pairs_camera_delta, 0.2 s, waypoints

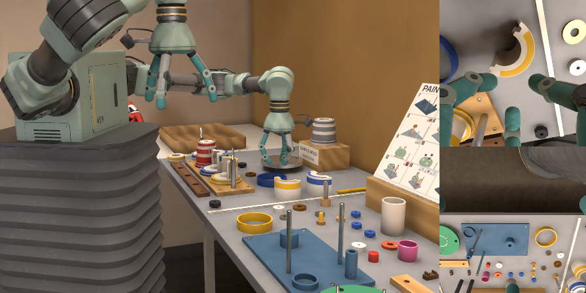R -92 -99 961, 2 98 21, 22 -21 95, 142, tips 0 -82 147, 71 41 147, -71 41 147. L 182 39 1449, 1 98 22, 51 18 -84, 39, tips 0 27 147, 24 -13 147, -23 -14 146. Base. Camera 473, -2 -98 -21

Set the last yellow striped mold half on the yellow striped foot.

R: position x=+0 y=+0 z=+0 index index_x=+0 index_y=+0 index_z=+0 | L: position x=+12 y=+26 z=-14 rotation rx=-0.2 ry=+1.3 rz=-0.2 grip=-1 thumb thumb_x=+0 thumb_y=+0 thumb_z=+0 index index_x=+0 index_y=+0 index_z=+0 middle middle_x=+0 middle_y=+0 middle_z=+0 | base forward=+0 left=+0 turn_left=+0.0
